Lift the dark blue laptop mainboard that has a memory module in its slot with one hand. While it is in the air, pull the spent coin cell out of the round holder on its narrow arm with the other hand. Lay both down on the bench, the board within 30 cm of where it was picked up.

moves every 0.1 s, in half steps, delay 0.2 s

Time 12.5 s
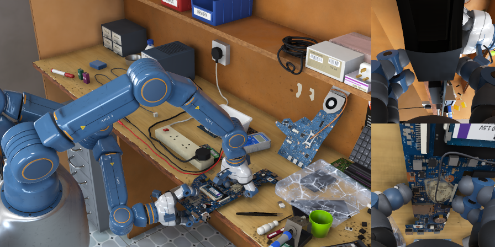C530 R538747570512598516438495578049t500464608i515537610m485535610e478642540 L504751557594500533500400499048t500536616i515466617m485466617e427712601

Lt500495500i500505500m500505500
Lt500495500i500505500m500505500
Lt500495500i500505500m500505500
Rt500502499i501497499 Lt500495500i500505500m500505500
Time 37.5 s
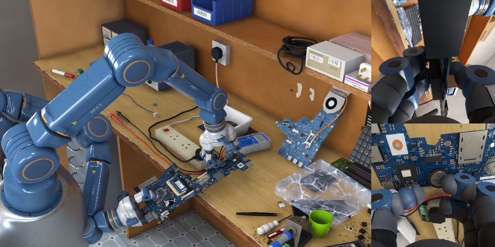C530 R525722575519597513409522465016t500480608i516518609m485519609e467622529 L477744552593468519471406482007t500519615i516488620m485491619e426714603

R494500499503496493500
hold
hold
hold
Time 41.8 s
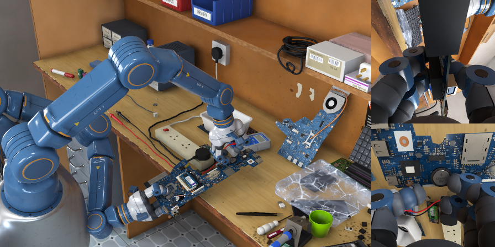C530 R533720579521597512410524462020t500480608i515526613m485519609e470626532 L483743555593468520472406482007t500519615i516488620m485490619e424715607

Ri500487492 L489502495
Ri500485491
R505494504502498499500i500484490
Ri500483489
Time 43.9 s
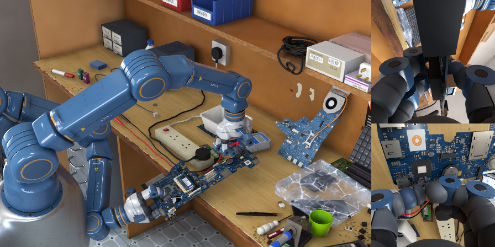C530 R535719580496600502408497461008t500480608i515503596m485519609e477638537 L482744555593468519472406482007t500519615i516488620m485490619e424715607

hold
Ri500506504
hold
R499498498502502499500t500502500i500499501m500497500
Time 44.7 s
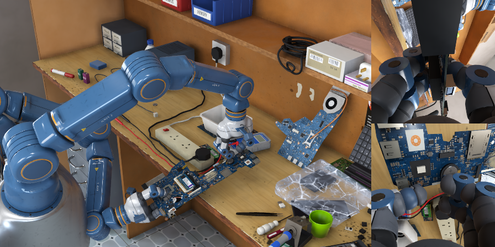C530 R534718579501600504406503465012t500482607i515516609m485517608e475634535 L482743555593468519471406482007t500519615i516488620m485490619e424715607

R500498493511522477500t500497503i500502502m500501502 L515494507
R499498496512522479500e473462497 L515492507
R499498496510520483500t500493506 L514492505
R499500496508516484500 L514492505
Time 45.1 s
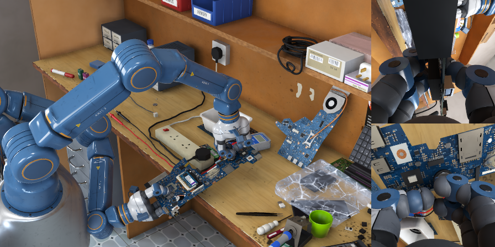C530 R534717578518598511404520483004t500486605i515513607m485513607e470625532 L485742556593468519471406482007t500519615i516488620m485490619e424714607

R500500497507514485500 L511494505t499479484i502523484m500521485
R500500497505512489500 L507496503
R500502500504508492500
R500506500503506493500
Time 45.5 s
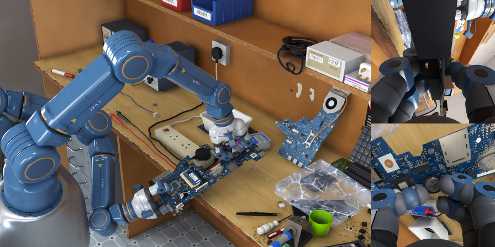C530 R534717577530595513405531495010t500482608i515516609m485515609e466622533 L487741557593468519471406482007t500519615i516488620m485490619e425713608

hold
R499502498
hold
hold
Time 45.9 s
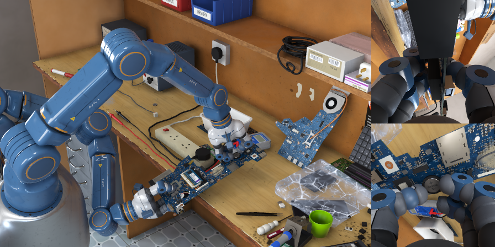C530 R535718577533593514406534498011t500482608i515516609m485515609e466621534 L488741557593468519471406482007t500519615i516488620m485490619e425713608

R498502501t500501499
R500504503i500498500m500498500
R500504500t500502499i500499500m499500500
Rt500503498i500498499m500499499
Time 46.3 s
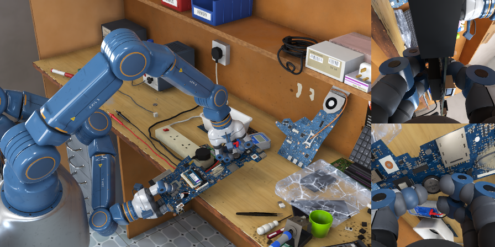C530 R535719577533593513406533498011t500482608i515515609m485515609e466622535 L487741557593468519471406482007t500519615i516488620m485490619e425713608

Rm500499499
Rt500504498
hold
L503496500
hold
Rm500499500
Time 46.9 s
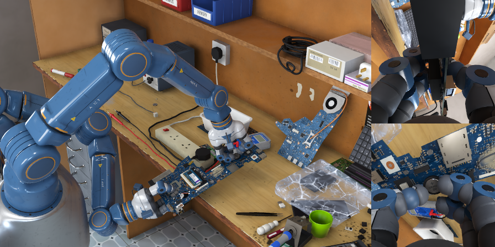C530 R535719577533593514406534498008t500483608i515514608m485514608e466622535 L487741557593468519471406482007t500519615i516488620m485490619e425713608

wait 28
Lt499479485m499521484
hold
hold
hold
hold
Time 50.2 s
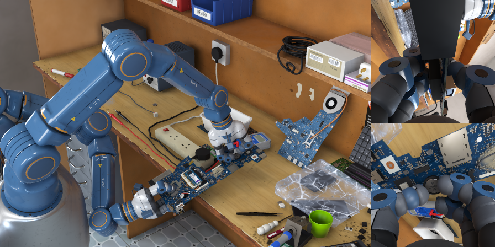C530 R535719577533593514406534498008t500483608i515514608m485513608e466622535 L487741557593468519471406482007t500519615i516488620m485491619e425713608

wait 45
Rt500502498i500501500m500501500
Rt500499500i500503501m500503501
Rt500497500i500504501m500504501
Rm500504501
hold
hold
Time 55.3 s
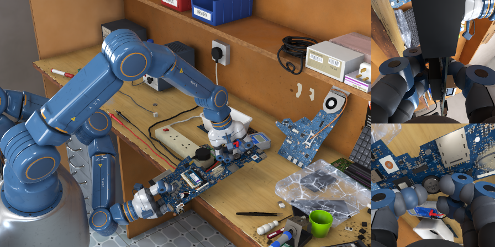C530 R535719577533593513406533498013t500481608i515517609m485516609e466622535 L488741557593468519471406482007t500519615i516488620m485491619e425713608

R500498503498490504500
R499500506497480510500
R500500503497484507500
hold
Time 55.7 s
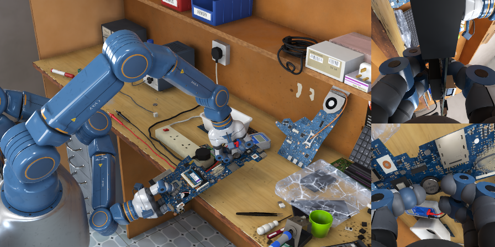C530 R535719578529595514405530490015t500480608i515518609m485518609e468623533 L488741557593468519471406482007t500519615i517488620m485491619e425713608

R498498501
hold
hold
R497492500
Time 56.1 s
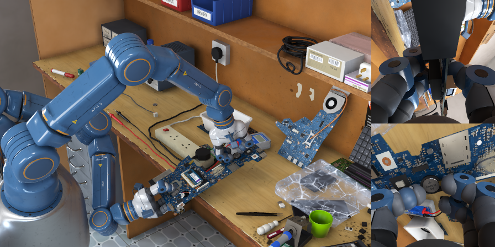C530 R535719578527595515405529487015t500480608i515518609m485518609e468624532 L488741557593468519471406482007t500519615i517488620m485491619e425713608

R494486499
R494484499500496490500
R493488500500494480500 Lt499479485i502523483m500521485
R494492502501496484500
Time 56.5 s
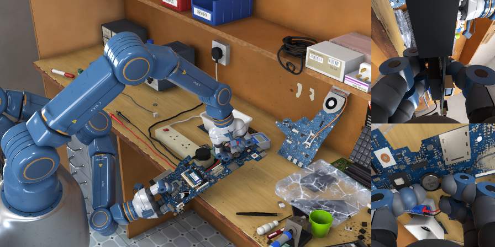C530 R534717578530594515406532486015t500480608i515518609m485518609e467622532 L488741557593468519471406482007t500519615i517488620m485491619e425713608

R497496502500498493500
hold
hold
R499498498
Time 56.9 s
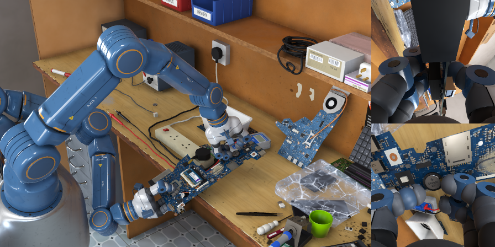C530 R533716578537592516409539484015t500480608i515518609m485518609e464619533 L488741557593468519471406482007t500519615i517489620m485490619e425713608

hold
R500504500501498504500
R502508503502496506500
R504510502
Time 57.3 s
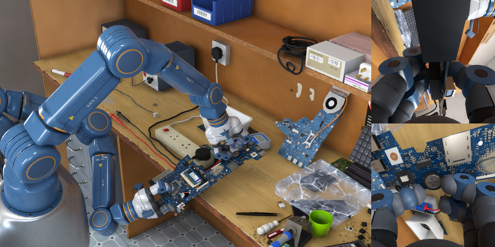C530 R533717578535592516409538484015t500480608i515518609m485518609e465620533 L488741557593468519471406482007t500519615i517489620m485490619e425713608

R503510500501498502500
R501508502
R501506502
hold
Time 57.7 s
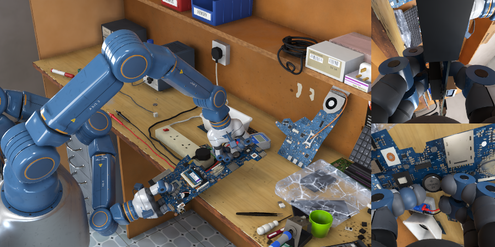C530 R534719579533593518408536483015t500480608i515518609m485518609e467622532 L488741557593468519471406482007t500519615i517489620m485490619e425713608

hold
hold
R502500499499500506500
R503500500498500511500t500503500i500498500m500497500
R503500500499500508500t500505500i500495500m500495500
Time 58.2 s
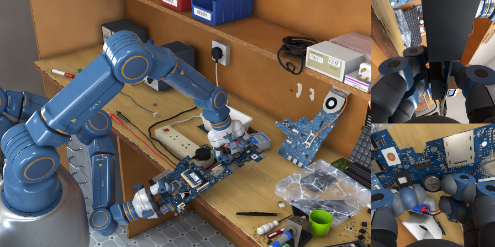C530 R534719579533593517408536483015t500480608i515518609m485518609e468623532 L488741557593468519471406482007t500519615i517489620m485490619e425713608

Rt500501500i499500500m500499500
Rt500500499i500499499m500500499
Rt500501498i500498498m500500499
R500500500i500498498m500500499 Li501522485m498522484
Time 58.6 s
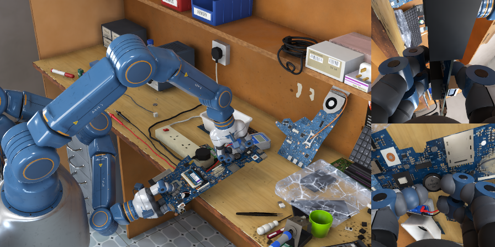C530 R535719579528594517407531482011t500482608i515517610m485515609e469624531 L488741557593468519471406482007t500519615i517489620m485490619e425713608

Rt500502499i500497499m500498500
Rm500498499
hold
hold
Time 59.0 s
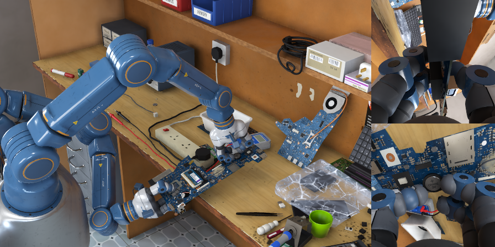C530 R535720579528594517407531482009t500484607i516517610m485514608e469624531 L488741557593468519471406482007t500519615i517488620m485490619e425713608

Rt500501499i499497498
Rt500501499
hold
Rt500501500
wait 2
R501498502m500499500
R504496502
hold
R503498500500498500500i500496498
